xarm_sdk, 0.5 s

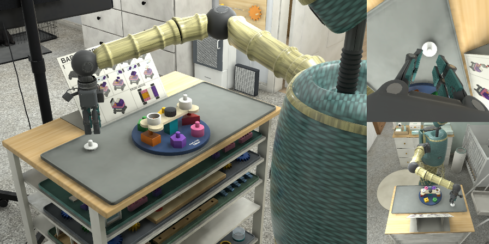R 864 -113 97, 0 0 -100, 49 -87 0, 36. Base. Camera -18 1059 871, 37 -80 -47, -91 -41 -2
arm.set_servo_cartesian([864.4, -112.8, 96.5, -179.8, 0.2, 29.6])
arm.set_gripper_position(270)
base.move(0.0, 0.0, 0.0)

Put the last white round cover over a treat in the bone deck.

arm.set_servo_cartesian([864.7, -113.8, 76.3, -179.9, -0.3, 29.6])
